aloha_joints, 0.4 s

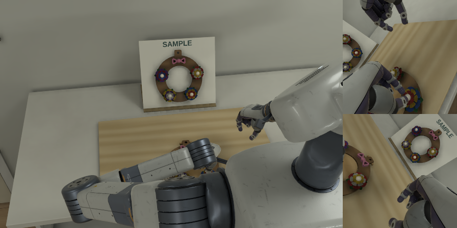R joints 97 42 -118 123 -137 49 -108, 480 -88 121, 0 0 -100, 87 50 0, 20, tips 15 22 124, 15 72 126, 7 43 74, -10 40 66, -22 39 59. L joints 39 41 -71 133 22 -78 52, 387 58 69, 0 0 -100, -86 50 0, 0, tips 15 -38 124, 16 -57 125, 7 -43 74, -10 -40 66, -22 -39 60. Torso joints 768. Base. Camera -257 317 1006, 69 -13 -71, -16 -99 3
[0.679, 0.717, -1.247, 2.329, 0.378, -1.361, 0.905, 0.00, 0.015, -0.038, 0.124, 0.016, -0.057, 0.125, 0.007, -0.043, 0.074, -0.010, -0.040, 0.066, -0.022, -0.039, 0.060, 1.692, 0.739, -2.063, 2.146, -2.391, 0.856, -1.885, 0.21, 0.015, 0.022, 0.124, 0.015, 0.072, 0.126, 0.007, 0.043, 0.074, -0.010, 0.040, 0.066, -0.022, 0.039, 0.059, 0.768, 0.000, 0.000, 0.000]

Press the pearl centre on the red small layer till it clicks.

[0.675, 0.717, -1.249, 2.326, 0.373, -1.356, 0.904, 0.00, 0.014, -0.041, 0.124, 0.016, -0.052, 0.125, 0.006, -0.043, 0.074, -0.010, -0.040, 0.066, -0.021, -0.039, 0.059, 1.692, 0.739, -2.063, 2.146, -2.391, 0.856, -1.885, 0.21, 0.015, 0.022, 0.124, 0.015, 0.071, 0.126, 0.007, 0.044, 0.074, -0.010, 0.040, 0.066, -0.021, 0.039, 0.059, 0.768, 0.000, 0.000, 0.000]
